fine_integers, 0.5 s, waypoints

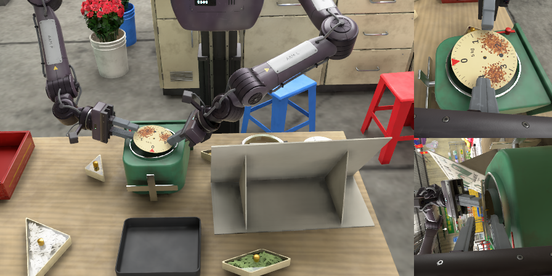R 435 -234 147, 22 96 -18, -4 -18 -98, 23. L 460 -122 138, -17 -75 -64, -98 21 0, 0. Base. Camera 1430 39 921, -78 -5 -62, -4 100 -3
43534,-23392,14702,-17451,1982,-1587,2342,46023,-12183,13769,14882,-18477,6895,0,0,0,0

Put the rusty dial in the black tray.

43534,-23384,14699,-17463,1978,-1593,42,46008,-12152,13772,14884,-18477,6891,16,-15,5,1
